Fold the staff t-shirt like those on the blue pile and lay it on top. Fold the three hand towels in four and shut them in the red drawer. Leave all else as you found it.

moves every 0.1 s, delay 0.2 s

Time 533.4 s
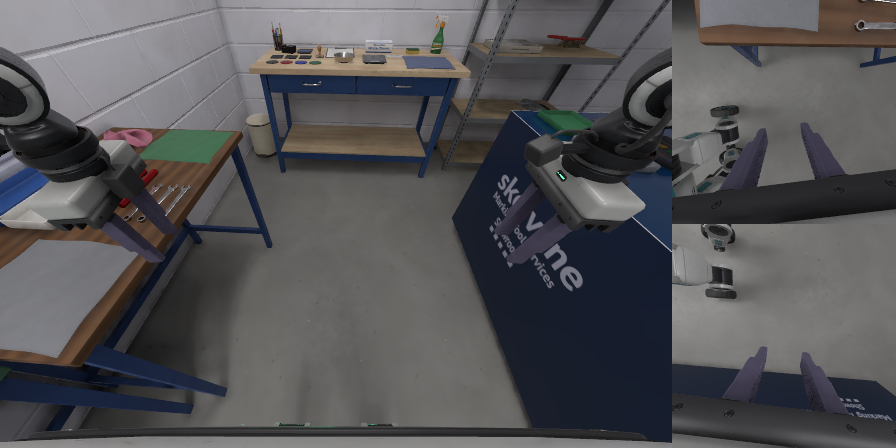C548 R581585316500600505508495600051e632536262 L421585314499600506491494599051e370525256 E500548

R499500501 L499501500 B516500529
B520500536
L500500500 B523501543
B527501549
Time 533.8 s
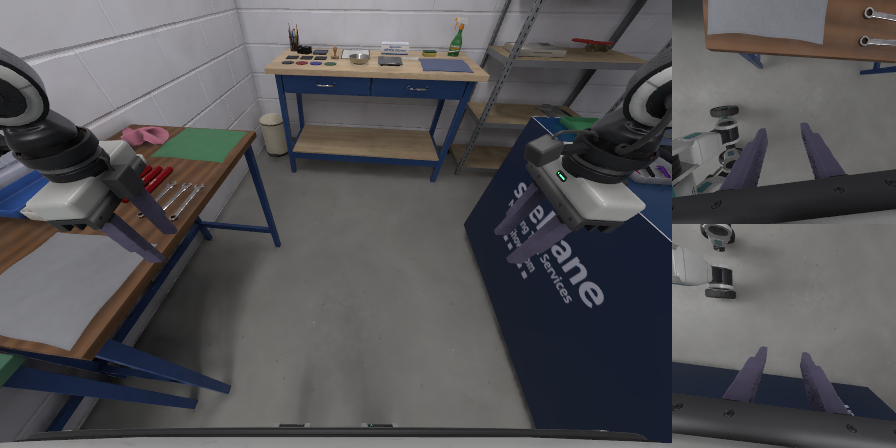C548 R581585316500600505508495600051e633536261 L421585314500600506491494599051e370525256 E500548

R499500501 B530501555
L499500500 B532502560
B534503565
B537503570
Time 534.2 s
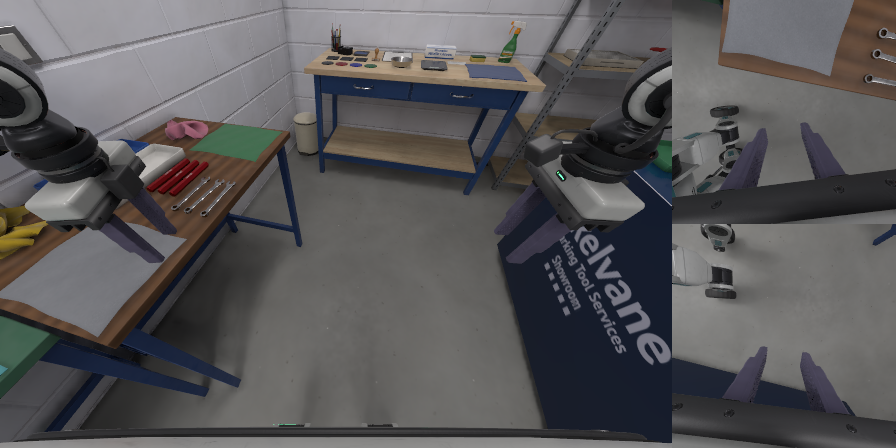C548 R581585316500600505508495600051e631536266 L421585314499600506491494599051e369525254 E500548

R499500500 B539502574
B541502576
B542503578
B543504581
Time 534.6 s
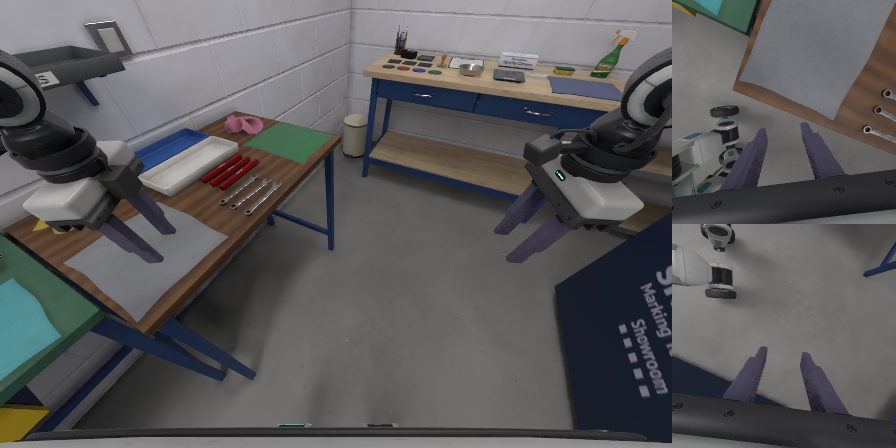C548 R581585316500600505508495600051e632536261 L420585314500600506491494599051e370525255 E500548

B544504582
B544503582
B544503582
B543503581
